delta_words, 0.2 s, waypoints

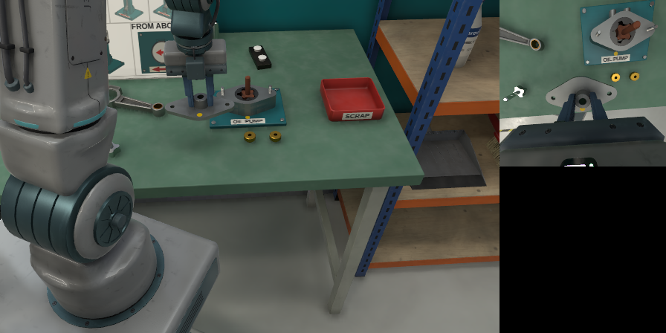R -97 501 661, 0 100 1, 100 0 7, 27. Base. Camera 625, 0 73 69, 100 0 0

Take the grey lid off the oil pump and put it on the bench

R left 11 down 45 near 15 tipaway 0 close 10 B500500500
